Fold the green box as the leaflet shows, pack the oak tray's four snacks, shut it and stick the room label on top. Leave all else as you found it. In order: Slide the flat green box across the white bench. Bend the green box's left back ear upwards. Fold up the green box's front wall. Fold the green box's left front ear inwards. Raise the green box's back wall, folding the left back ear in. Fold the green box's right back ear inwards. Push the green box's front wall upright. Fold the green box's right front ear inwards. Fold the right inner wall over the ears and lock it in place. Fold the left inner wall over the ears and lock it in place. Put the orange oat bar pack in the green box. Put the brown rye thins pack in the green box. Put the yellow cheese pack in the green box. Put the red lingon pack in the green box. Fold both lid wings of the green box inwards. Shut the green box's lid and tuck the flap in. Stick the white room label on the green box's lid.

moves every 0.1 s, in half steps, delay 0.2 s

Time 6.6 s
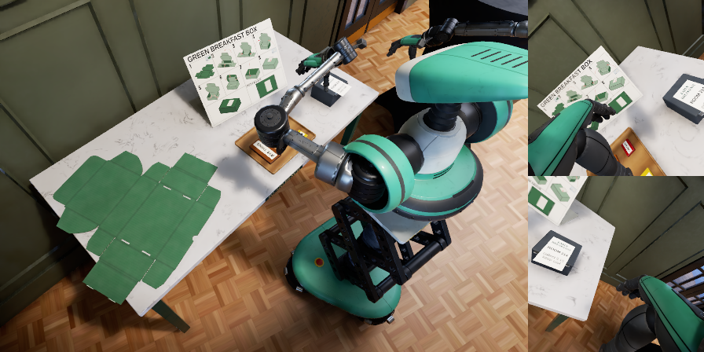C558 R646718533500600501442499582096t515488623i521606624m504606625r487607622l472604602e715636458 L555708490500600500557500418096t515512623i521394624m504394625r487393622l472396602e512679407

hold
B500503502
B501509506
B502519513
B504530519
B504540526
B505548531
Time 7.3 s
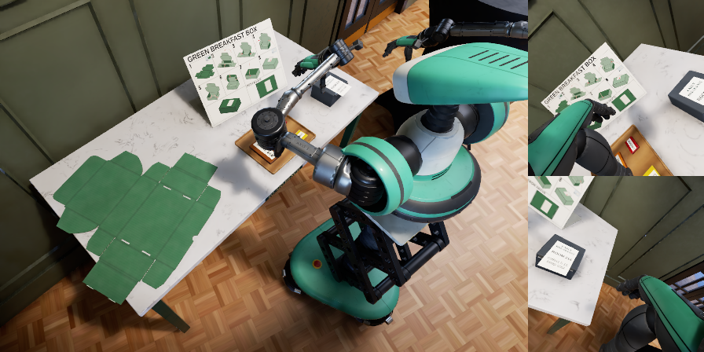C558 R636718531499600500440499580096t515488623i521606624m504606625r487607622l472604602e707636458 L547708485499600499560500420096t515512623i521394624m504394625r487393622l472396602e506679401

B505555537
B506561541
B505567545
B506571547
B506574548
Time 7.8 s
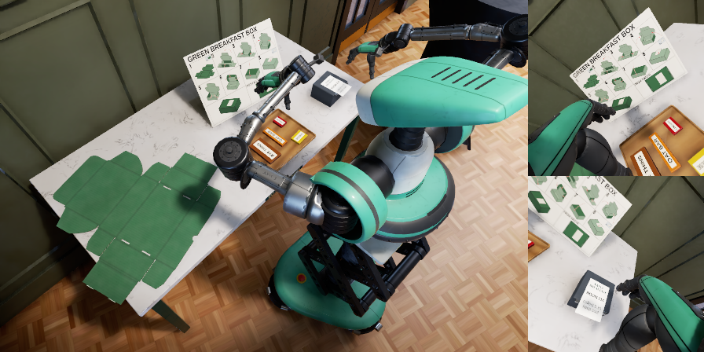C558 R593718516500600500430500571096t515488623i521606624m504606625r487607622l472604602e673636454 L510708460500600499570500428096t515512623i521394624m504394625r487393622l472396602e481679371

B506574549
B505574549
B506572548
L504498500 B506568545
B506563542
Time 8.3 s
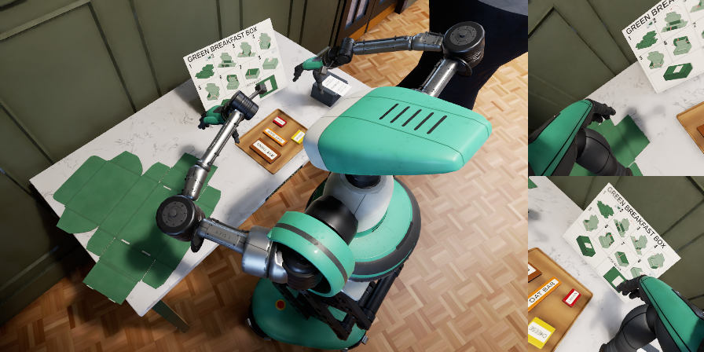C558 R539718489500600501419500558096t515488623i521606624m504606625r487607622l472604602e629636441 L467708419500600500581500441096t515512623i521394624m504394625r487393622l472396602e454679327

R502500502 B505558539
B505551534
B504542528
B503533522
B502524516
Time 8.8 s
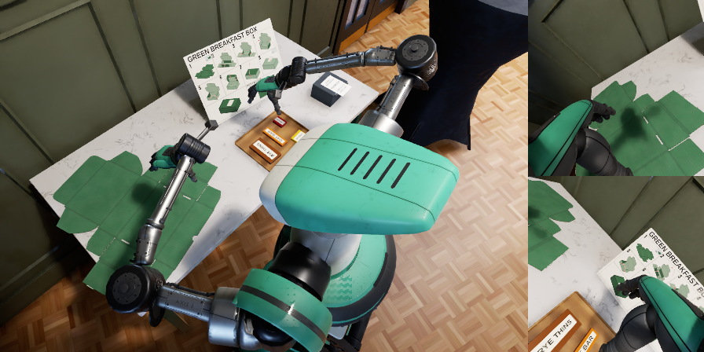C558 R502718462500600501412500547096t515488623i521606624m504606625r487607622l472604602e598636427 L440708383500600500588500452096t515512623i521394624m504394625r487393622l472396602e439679291

B502514509
hold
hold
hold
hold
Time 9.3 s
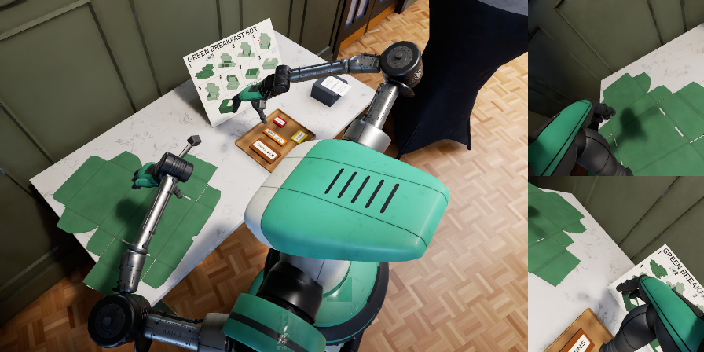C558 R495718456500600501410500544096t515488623i521606624m504606625r487607622l472604602e591636423 L435708375500600500589500455096t515512623i521394624m504394625r487393622l472396602e436679282

hold
hold
hold
hold
hold
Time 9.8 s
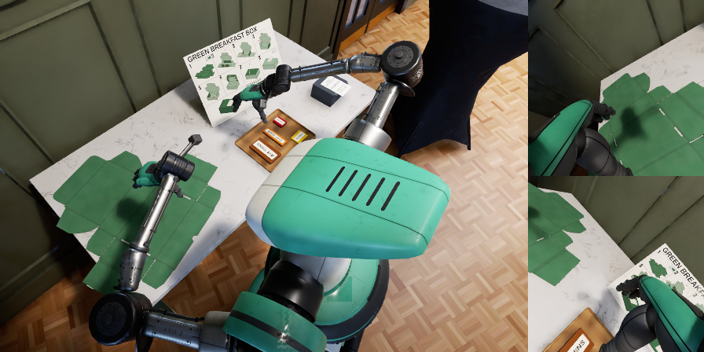C558 R495718456500600501410500545096t515488623i521606624m504606625r487607622l472604602e591636423 L435708375500600500589500455096t515512623i521394624m504394625r487393622l472396602e436679282

hold
R461506488503496506500t500502501i500498501m500498500r500498500l500499501 L461512488503504506500t500498501i500502501m500502500r500502500l500501501
R419514476503492510500t500507501i500493501m500492500r500492500l500495503 L419526478507508509500t500493501i500507501m500508500r500508500l500505503
R394522468503490514500t500511501i500489501m500488500r500488500l500492504 L393536470509510511500t500489501i500511501m500512500r500512500l500508504
R395522470505490514500t500513500i500487500m500488500r500488500l501492504e453578555 L393538472509510511500t500487500i500513500m500512500r500512500l500508504
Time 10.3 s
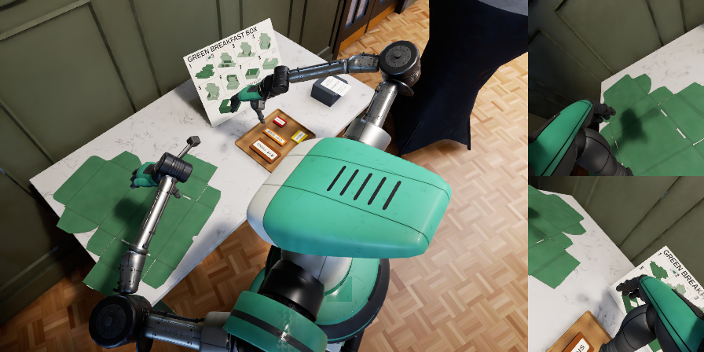C558 R488719454497600502409496542096t515491624i521603625m504604625r488604622l472603603e587640427 L428711373497600502588504452096t515509624i521397625m504397625r488396622l472397603e436680277

R407520475505492514500t500512500i500489500m500488500r500488500l501492504e454578547 L403534475507510511500t500488500i500511500m500512500r500512500l501508504
R418518484505494514500t500512500i500489500m500488500r500488500l500492503e441532530 L415532478507508511500t500488500i500512500m500512500r500512500l501507503
R418518484505494514500t500514500i500488500m500488500r500488500l500491502e421490518 L415530478507508511500t500486500i500512500m500512500r500512500l500510502
R407522477505490514500t500513500i500488500m500488500r500488500l500488501e405478511 L407538475507510511500t500487500i500512500m500512500r500512500l500512501
R399526474505488514500t500511500i500488500m500488500r500488500l500487500 L399540474509510511500t500489500i500512500m500512500r500512500l500511500
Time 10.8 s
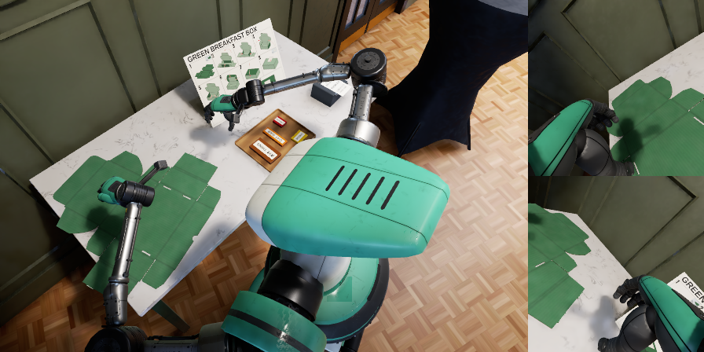C558 R464725448486599505408485535058t515510624i521583626m504584625r488584622l472589609e573651437 L404719368488599509583514446058t515490624i521417625m504416625r488416622l473411609e436685265

R397532476505490514500t500509500i500488500m500488500r500488500l500489500 L399548476509510511500t500491500i500512500m500512500r500512500l500511500e506516475
R397532478504490516500t500509500i500488500m500488500r500488500l500489500 L399546478509510513500t500491500i500512500m500512500r500512500l500511500
R399536478504490516500t500509500i500489500m500488500r500489500l500488500 L402548479507510511500t500491500i500511500m500512500r500512500l500511500
R404542479505490514500t500510500i500494500m500495500r500494500l500489500 L406554481507508511500t500490500i500506500m500505500r500505500l500511500
R404548481505492512500t500503500i500496500m500495500r500496500l500495500e411548493 L406558485507508509500t500497500i500504500m500505500r500504500l500505500e505516508
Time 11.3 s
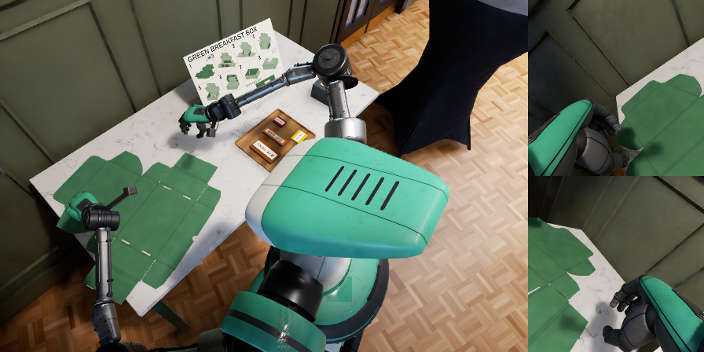C558 R438733442475597506407474526024t515526624i521564626m504565626r488565622l472569609e548653439 L378731363480597517576526440024t515474624i521436626m504435626r488435622l473430609e437689260

R414550486503492512500t500504500l500497500e418542486 L419560490507506509500t500496500m500502500l500504500e501518530
R433550492t500502499i500497499m500498499e426526479 L435554496505504506500t500499499i500503499
R450544499503496508500t501510497i500494498m500497498e427508471 L454548502504502504500t501491497i500505498m500503498
R464544500t500501500i500499500m500499500e430500467 L466548503502502504500t500499500i500501500m500501500
R478524498t500505499i500498500m500499500e453494474 L480528502t500495499i500502499m500502499
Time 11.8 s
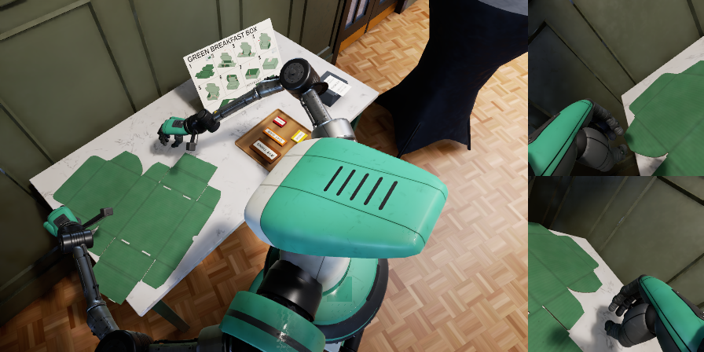C558 R419745439468594507408467520010t515534623i521558625m504560625r488561622l472563609e528661434 L359745361476595522571533437011t516467623i521442625m504440625r488439622l473437609e438693267

Rt500508498i500496499m500498500 L492512501t500491497i500504498m500502499
Rt500498501i500502500m500501500 Lt499502501i500498501m500499501
Lt499505502m500498501
hold
hold
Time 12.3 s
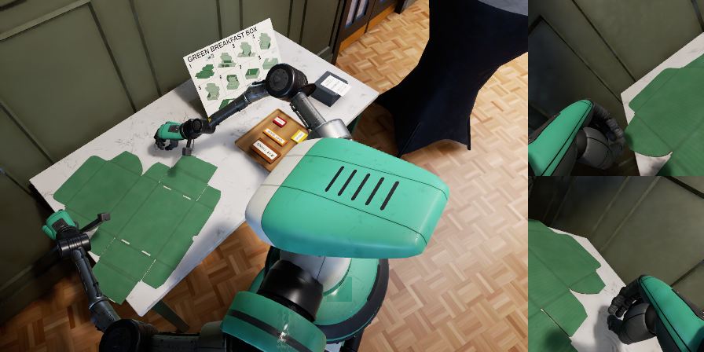C558 R416748439467594507408466520008t515536624i521558625m504559625r488561622l472563609e522660431 L356748361474594523570534437008t515464624i521441625m504441625r488439622l473437609e438694271

R500502500 L500502500
R500516500e501518506 L502516502e506540501
R500534500e503540512 L502534500500500498500e512584501
R500552500e508560519 L502554500e514612503
R498546500e514564525 L496548500e512608503
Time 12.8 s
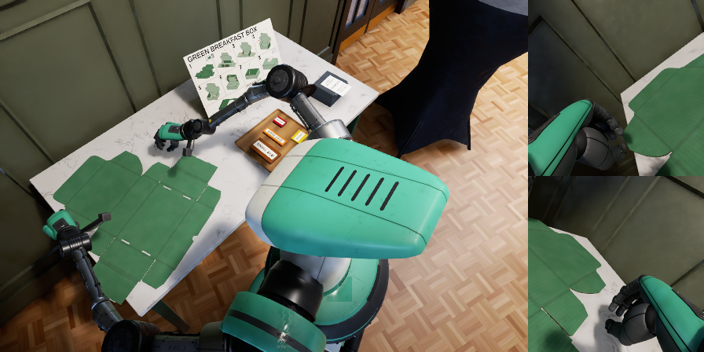C558 R416752439467594507408466520011t515534624i521560625m504560625r488561622l472563609e522664432 L357752361475594523570534437012t515467624i521440626m504440625r488439622l473437609e440702271

R498532500e516556523 L498536500e511594505
Re516534517 L500512498500500502500e513570507
L502494498e513536509
R502492500
hold
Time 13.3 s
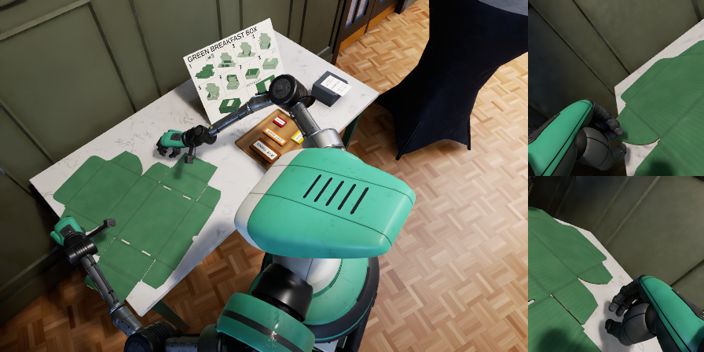C558 R415759439467594507408466520011t515534624i521560625m504560625r488561622l472563609e525675437 L356759361475594523570534437012t515467624i521440626m504440625r488439622l473437609e442722272

hold
hold
R496520498500498500500e483500492 L496520502
R494536499e466500483 L496534502500500502500
R494538499498498500500e464500481 L498536502
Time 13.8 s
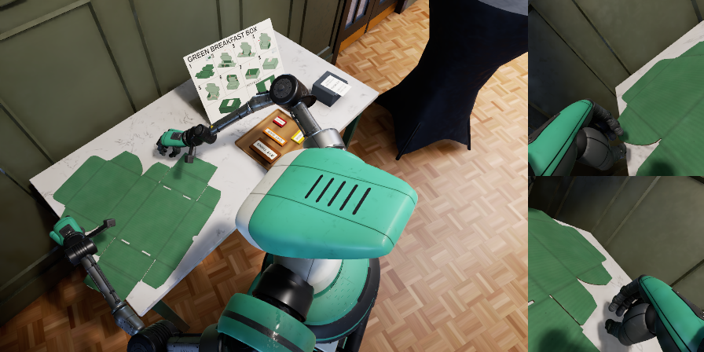C558 R415759439466594507408466519011t515534624i521560625m504560625r488561622l472563609e524675436 L356760361475594523570534437012t515467624i521440626m504440625r488439622l473437609e443722273

R498524500e477500488 L498524500
R500514500e485498491 L500516500
R502514500e483496490 L502516500
R500516500e483500490 L502516500
R500520500e483502490 L500518498
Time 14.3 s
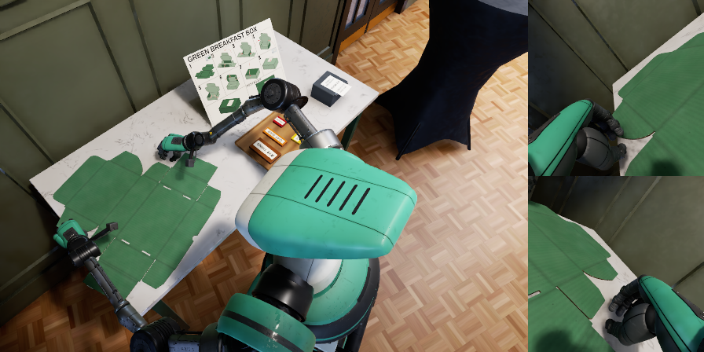C558 R415766439466594506408466519011t515534624i521560625m504560625r488561622l472563609e518674433 L356766362474594523570535437012t515467624i521440626m504440625r488439622l473437609e444724275

R500520500e487504493 L498516500
Rt499496501
Rt500495501
Rt499493502 Lt501503501
Rt500492502 Lt501504501
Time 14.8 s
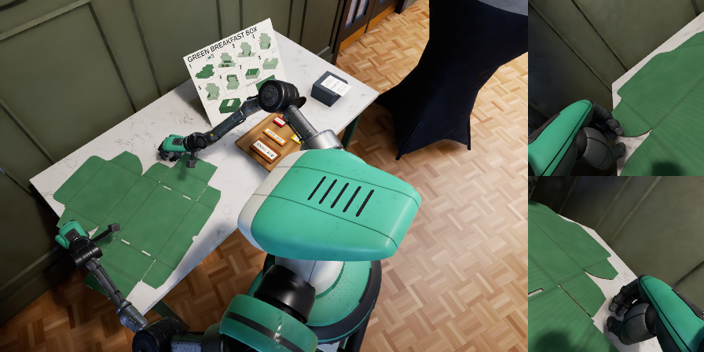C558 R415766439466594506408465519007t515538623i521560625m504560625r488561622l472563609e516673431 L356767361474594523570535437010t514465624i521440626m504440625r488439622l473437609e444724275

R498512500t500491503 L498510500
R502504498t500490503 L502504498t501504501
R508500495e511494505 L508502495
R515500490t500489502e515496509 L515500490t501505502
R525502486t500489502e521498512 L523500488t501506502
R531504485t500491502e526504516 L529502485t501506502
R536504480t500491502e528500515 L534502483t500506501
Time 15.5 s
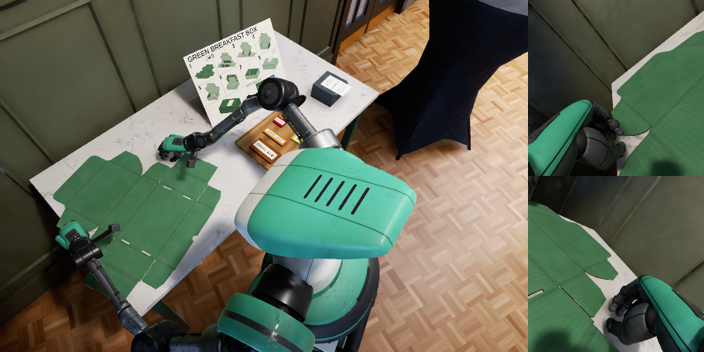C558 R416766438466594507408465519011t515534624i521560625m504560625r488561622l472563609e518672433 L358766360474594523570535437010t515465624i521440626m504440625r488439622l473437609e445726271

R546506475 L542502478
R544506478 L538504480t500505501
R527506485t500493501 L523504488t500505501
hold
Rt500494501
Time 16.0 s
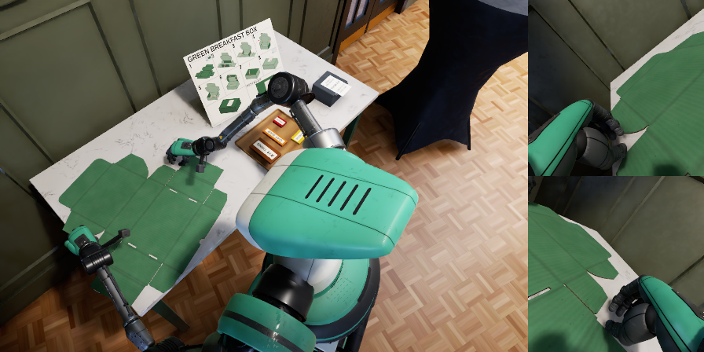C558 R426765433466594507408465519013t515532625i521560625m504560625r488561622l472563609e525670435 L366766356474594523570535437012t516467625i521440626m504440625r488439622l473437609e449729263

hold
Rt501495501 B499501499
Rt501496501 B494505493
B486513484
Lt500504501 B481518478
Rt499492502 Lt502505501 B483517480
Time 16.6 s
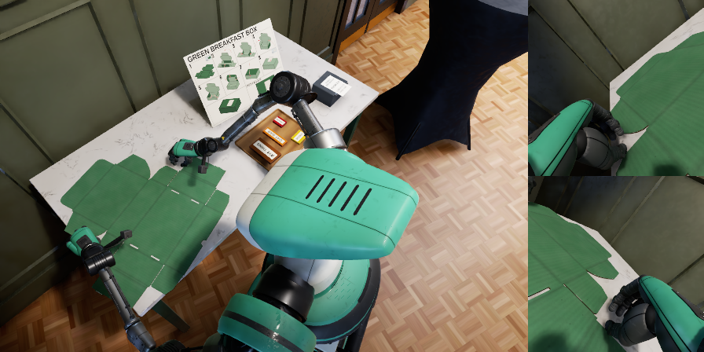C558 R427766433466594507408466520011t516534624i521560625m504560625r488561622l472563609e528670433 L367766357474594523569535437012t514467624i521440626m504440625r488439622l473437609e449729262

B491509490
hold
B500500500
Rt500499500 Lt500501500 B499501498
Rt498500500 Lt501500500 B497502497
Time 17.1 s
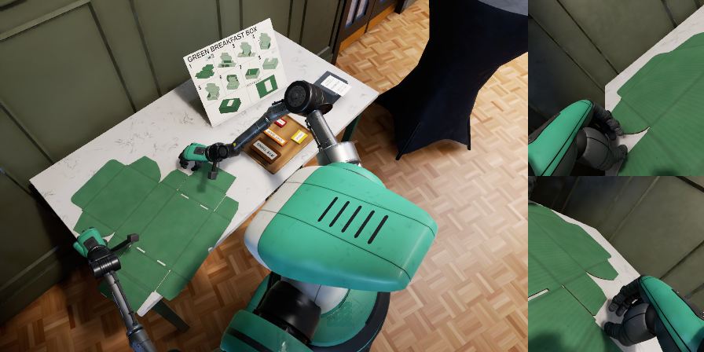C558 R436765430466594508409465524016t516529626i521560625m504560625r488561622l472563609e534670427 L373766356475594525566535434015t515470625i521440626m504440625r488439622l473437609e449729259

Rt497499500 Lt502500500 B497503496
Rt497498500 Lt502501500 B496504495
B495504495
Rt497496501 Lt502501501 B494505494
Rt497494501 Lt502502501 B494505493
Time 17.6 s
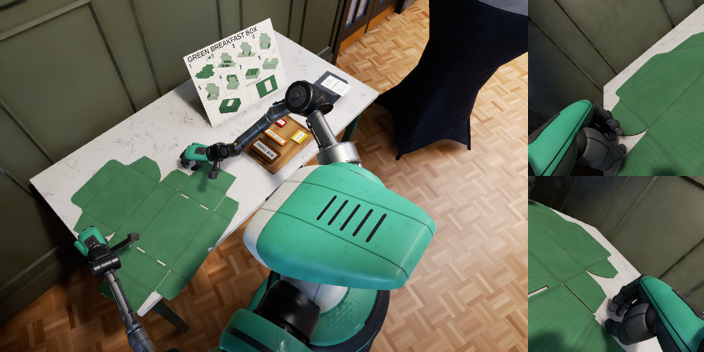C558 R438766430467594509409466525010t516535624i521560625m504560625r488561622l472563609e537670425 L373766357476594525566534433012t514467624i521440626m504440625r488439622l473437609e449729258

Lt502503501 B494506492
B493506493
Rt500494501 B493507492
B492507492
Rt501493502 B492507491
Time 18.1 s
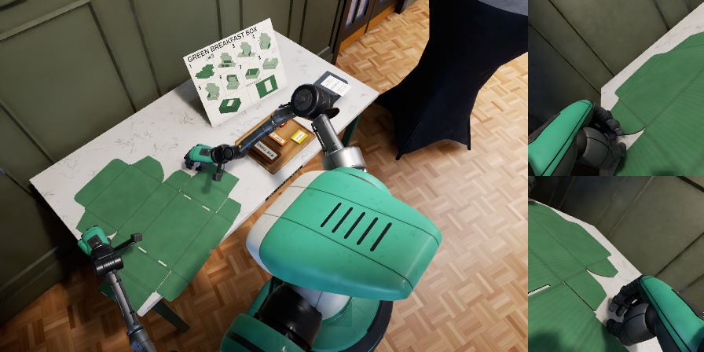C558 R442766428467594509410466527010t513535624i521560625m504560625r488561622l472563609e541670421 L376767357476594525564535431010t515465624i521440626m504440625r488439622l473437609e449729256

Lt501505502 B492508491
B492508490
R502504500 B491508490
Rt501493501 B491508490
L502502500t502506501 B492508491
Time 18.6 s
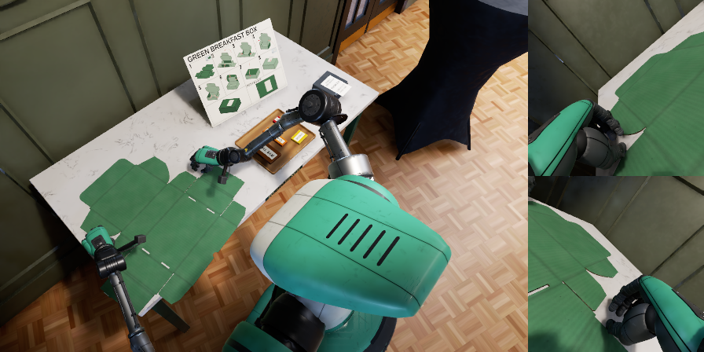C558 R448766426467594511411466530011t514534624i521560625m504560625r488561622l472563609e547670416 L379766357477594526562535429010t515465624i521440626m504440625r488439622l473437609e449729254

B492508491
Lt501506501 B492507491
Lt501506501 B492507490
Rt500493502 B492507491
Lt501506501 B492507491
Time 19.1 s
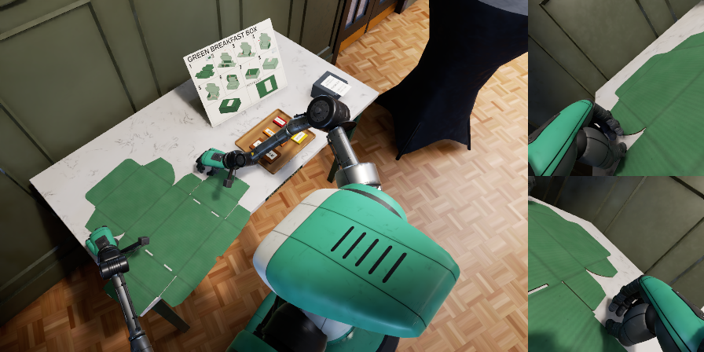C558 R453766424468594512412466533012t515533624i521560625m504560625r488561622l472563609e552670410 L383766357478594527559535427011t516466624i521440626m504440625r488439622l473437609e449729252

B492507492
B493506492
B494506493
B495505494
Lt501505501 B495505494
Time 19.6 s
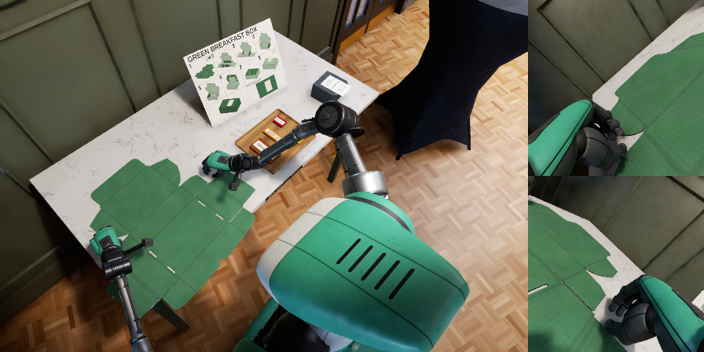C558 R459765422468594513413465536012t515533625i521560625m504560625r488561622l472563609e557670405 L386766357479594527557535426012t515467624i521440626m504440625r488439622l473437609e449729250

B495504495
Lt501505501 B496504496
B497503497
B498502497
B498501498
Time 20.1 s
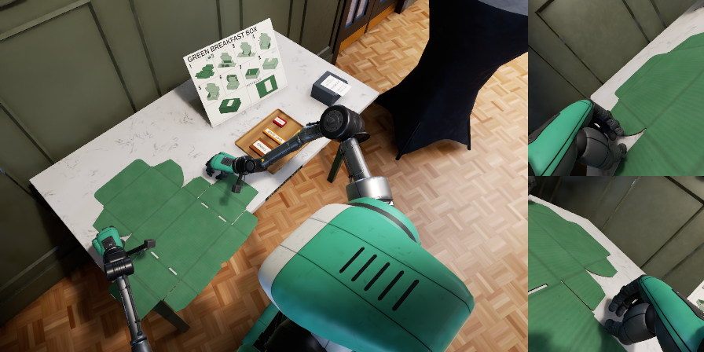C558 R462765420468594513414465537012t515533625i521560625m504560625r488561622l472563609e559670402 L388766356479594528556535425012t515467624i521440626m504440625r488439622l473437609e449729249

hold
hold
hold
Rt499493500
hold
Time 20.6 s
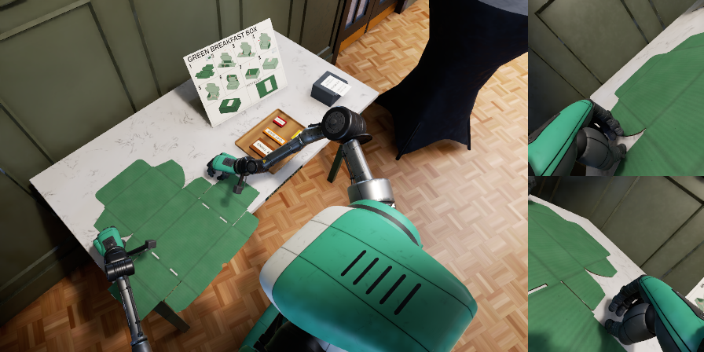C558 R463766420468594513414466538012t515533624i521560625m504560625r488561622l472563609e560670402 L389766356479594528555535424012t515467624i521440626m504440625r488439622l473437609e449729249

hold
Lt501504501
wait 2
R500500500t498495502 L500500500t502504501
hold
Lt502503501
Lt501503501
Rt499497501
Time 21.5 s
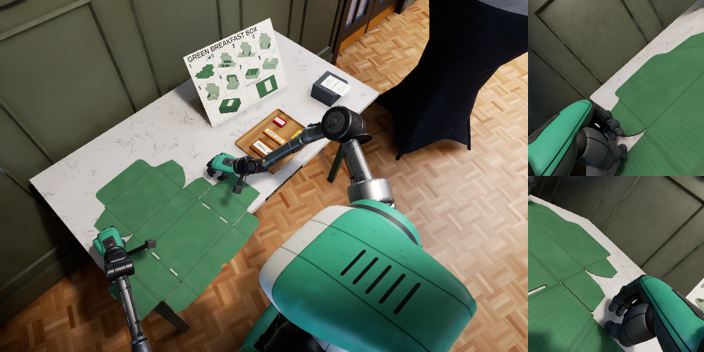C558 R462765420468594513414466538013t515532625i521560625m504560625r488561622l472563609e560670402 L389766356480594528555535424013t515468625i521440626m504440625r488439622l473437609e449729249

hold
Lt501502501
Rt499498500
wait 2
R500500500t499498500 L500500500t500502500
hold
Rt499499500
Lt500501500
Rt499500500
R506500497 L504500500
R515502492500502500500 L510502499500502500500
R529504487502506500500 L518502500500504500500
R542502482500508500500t500499500 L526502501500506500500t500501500
R550502477500508500500 L532502501500508500500
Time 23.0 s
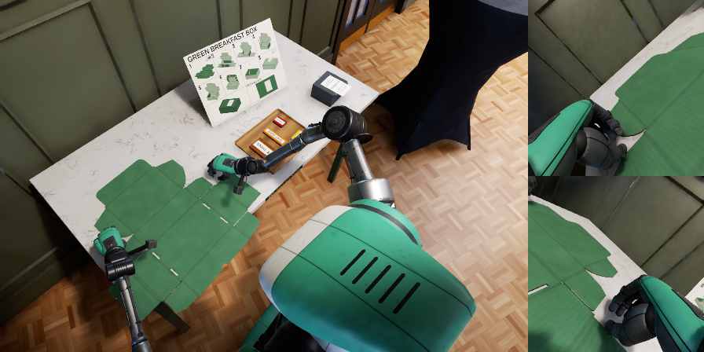C558 R464766419469594514414466538012t514534624i521560625m504560625r488561622l472563609e561669402 L390766356480594528555534424012t515467624i521440626m504440625r488439622l473437609e450730247

R554500475500510500500t501498501 L534502501500510500500
R552500475500510500500e528488501 L532500501500510500500e501502488
R544500478500508500500t501497501e524490500 L528500501500508500500
R531502485 L522500502500506500500
R515502492500502500500
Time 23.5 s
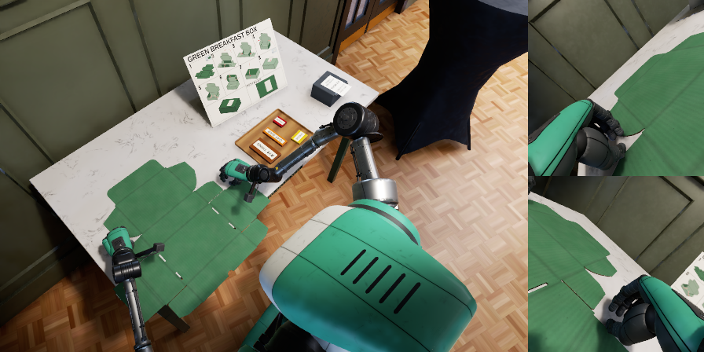C558 R477766414470594517418465545011t515534624i521560625m504560625r488561622l472563609e569667403 L398766357482594529549535420011t514466624i521440626m504440625r488439622l473437609e450731244

Lt502502501
hold
Rt500496501
R500500500 L500500500
R500488500e533518505 L500488500t501503500e509496505
R500468500t500496501e557524506 L500468500e519484508
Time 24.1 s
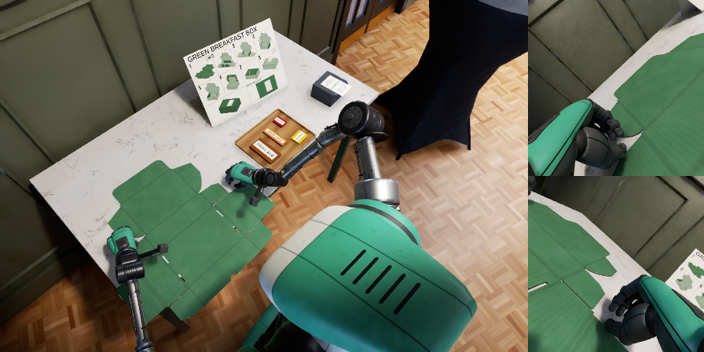C558 R480766412470594517418465546011t515534624i521560625m504560625r488561622l472563609e571666403 L400766357482594530547535419011t515466624i521440626m504440625r488439622l473437609e450731244

R502450502t500498500e558512500 L500446500t500501500e523470512
R502444502t500502499e538490496 L502444500t499499500e523464512
R502454500e513470493 L502456498t499498500e523466512
R498468500e493460493 L500472498e523466514
Re485470495 Le521480512
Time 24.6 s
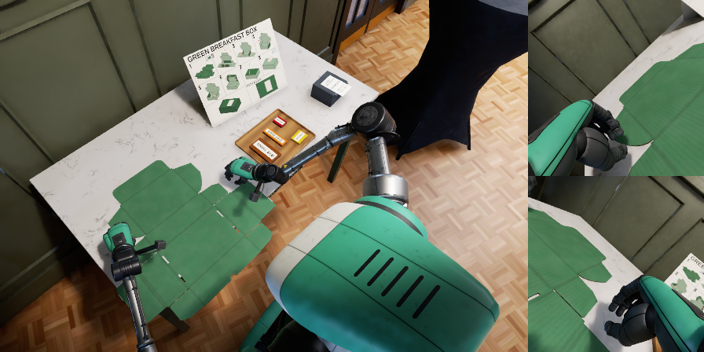C558 R480756412470594517418465546013t515532625i521560625m504560625r488561622l472563609e581666403 L400756357482594530547535419013t515468625i521440626m504440625r488439622l473437609e455724246

R500500500 L500502500
hold
L498498502500500500500
hold
hold
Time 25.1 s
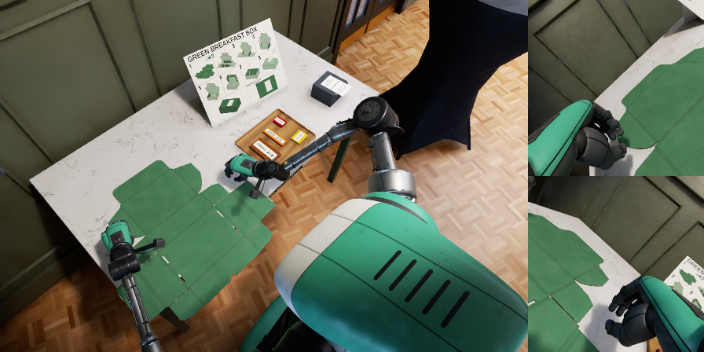C558 R480754412470594517418465546012t515533624i521560625m504560625r488561622l472563609e579663402 L400755357482594530548534419012t515467624i521440626m504440625r488439622l473437609e458722248

R510484495500492498500t500495500i500506500m500506500r500505500l500506500e508480497 L497496488510514503500t500504500i500496500m500496500r500496500l500496500
R517472492500484498500t500489500i500511500m500511500r500510500l500510500e524468496 L492494477519526506500t500509500i500490500m500490500r500491500l500491500
R521462490500480498500t500485500i500516500m500516500r500513500l501513500e536470495 L487492467525532506500t500514500i500485500m500486500r500490500l500486500
R523468490498480498500t500483500i500517500m500517500r500516500l500517500e542478494 L487494467527532505500t500517500i500483500m500483500r500484500l500487500e492496463
R521464492498480498500t500482500i500518500m500518500r500514500l500518499e541478492 L483494470527530505500t500517500i500484500m500484500r500484500l501487500e511512485
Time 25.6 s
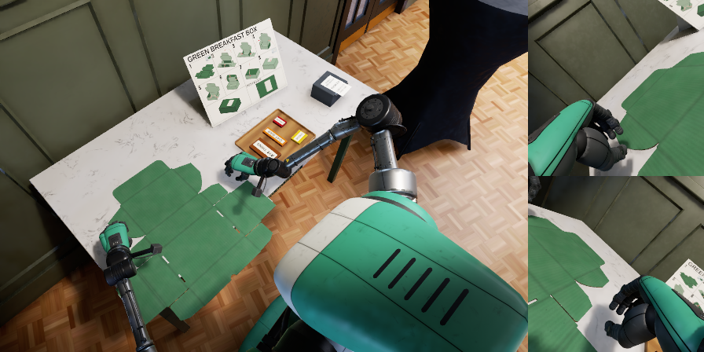C558 R482750412469594515415466540027t515526624i521568625m504568625r488568622l472570609e583658401 L398754355484591539537542417024t515472625i521434626m504433625r488433622l473431610e455719241

R521466492498480498500t500481500i500518500m500518500r500517500l500517498 L487498469527532507500r500487500e520522504
R521466492500480498500t500483500i500516500m500516500r500518500l500513496 L489502469527532507500
R523466492500480498500 L489508469527532507500l499496500
R521466492500480496500i500504500l500504498 L495524470525530506500
R519468492498482496500m500501500l501500500 L499534472521526506500
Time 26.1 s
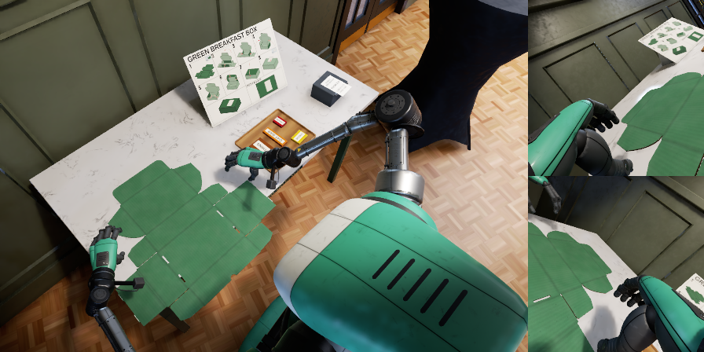C558 R487742409469595509409468525081t515499625i521595625m504595625r487594622l472595607e594653399 L395753347493579561513561422061t515491625i521416626m504415625r487415622l473415610e459723242

R512478495498488498500 L502528482513516505500
hold
R502498500
hold
hold
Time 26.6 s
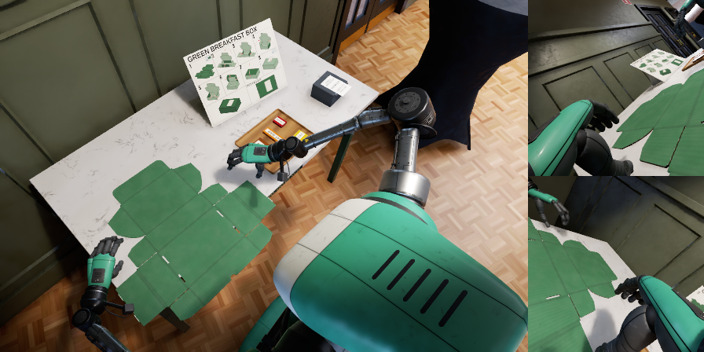C558 R491736408469595505406469516086t515496624i521597625m504597625r487598622l473596606e597650397 L395758343501571571499571429062t515492625i521415626m504415625r487414622l472412610e459722248

R500500502
R505498510504502500500
R512496521508506501500
R524494536510510503500e536518495
R533494549515514505500e547526491
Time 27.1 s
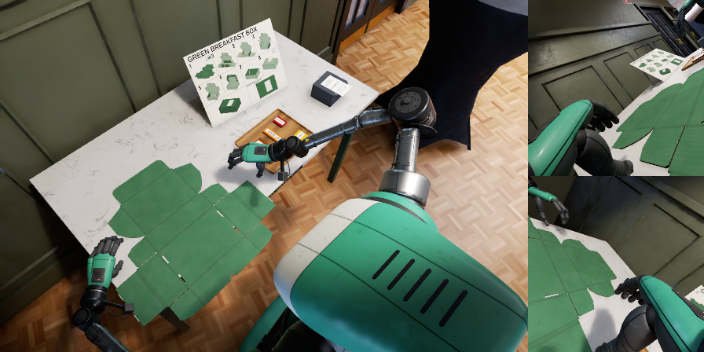C558 R492736410470595508406469517086t515496624i521597625m504597625r487598622l473596606e598650397 L395758343501571571500571429062t515492625i521415626m504415625r487414622l472412610e459722248

R544498556516516502500e551534489
R550504555518518500500e557538484
R553512551518520496500e559550482 Le500498500
R552526537515520492500e556564480
R544534520513516489500e547574483
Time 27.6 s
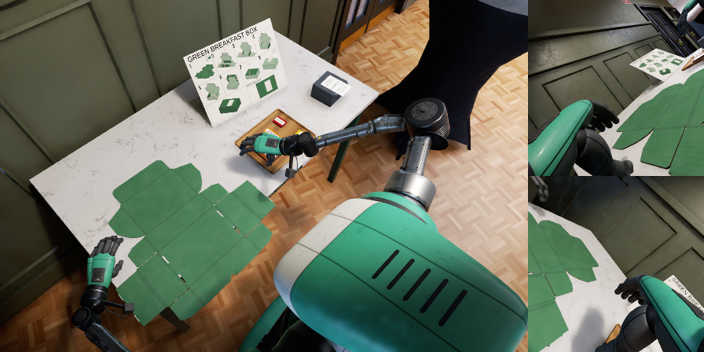C558 R503737424471592525410465525086t515496624i521597625m504597625r487598622l473596606e612659394 L395758343501571570500570429062t515492625i521415626m504415625r487414622l472412610e459723247

R531550491509508485500e536590482
R511558465504498482500e520596482
R488562437498488480500e505604485
R461554409496474480500
R442542383494462480500
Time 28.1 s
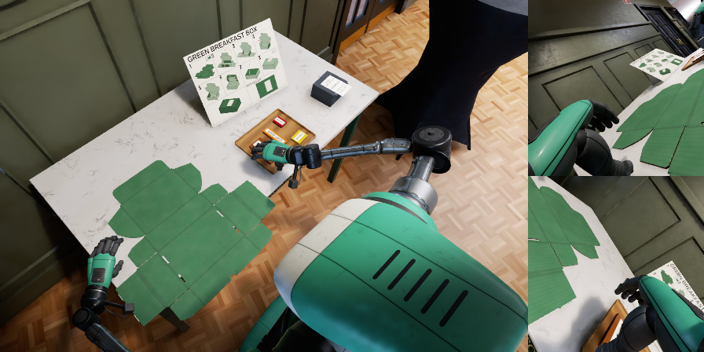C558 R509749420484594531407475527086t515496624i521597625m504597625r487598622l473596606e619682389 L395758343501571570500570429062t515492625i521415626m504415625r487414622l472412610e459723247

R428532364494452482500
R421514353497442486500
R423500349501436490500
R429486350504432496500
R440478361504434498500
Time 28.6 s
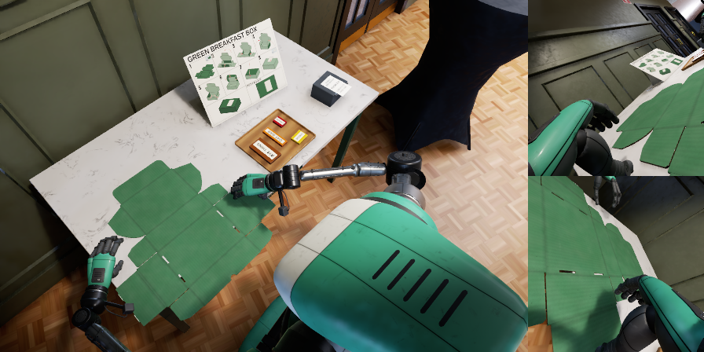C558 R492756387486597522402489486086t515496624i521597625m504597625r487598622l473596606e606704388 L395758343500571570500570429062t515492625i521415626m504415625r487414622l472412610e459723247

R454474376506440499500
R468476397506448501500
R478478420506458503500
R487484445504470504500
R493490471502484502500
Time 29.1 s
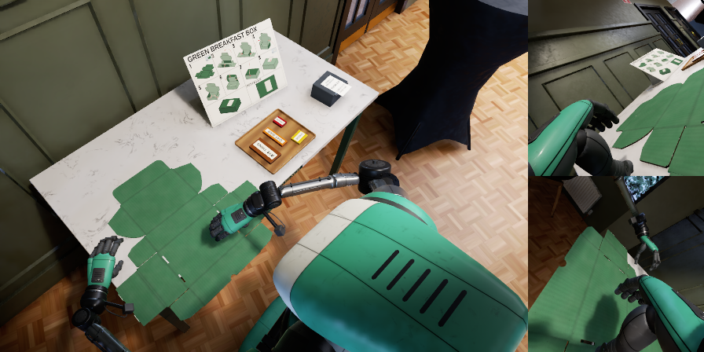C558 R480751357477596518420492441086t515496624i521597625m504597625r487598622l473596606e589713388 L395758343500571570500570429062t515492625i521415626m504415625r487414622l472412610e459723247

hold
hold
R502500502498500500500
hold
R500500500
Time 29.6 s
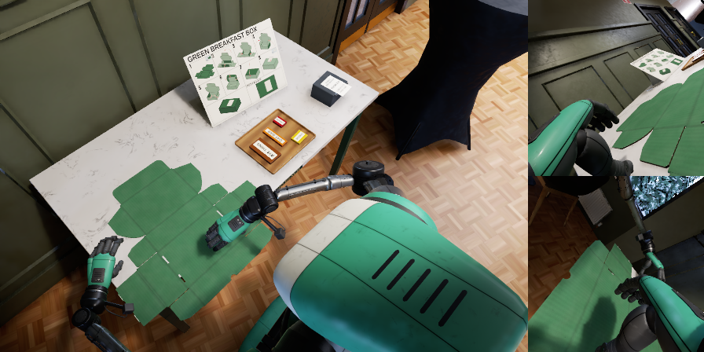C558 R480750353475595517424492435086t515496624i521597625m504597625r487598622l473596606e587713388 L395758343500571571500571429062t515492625i521415626m504415625r487414622l472412610e459723247

R500520500 L502504502
R500548500 L507512505
R502566500 L507512505
R502566502
R502550500
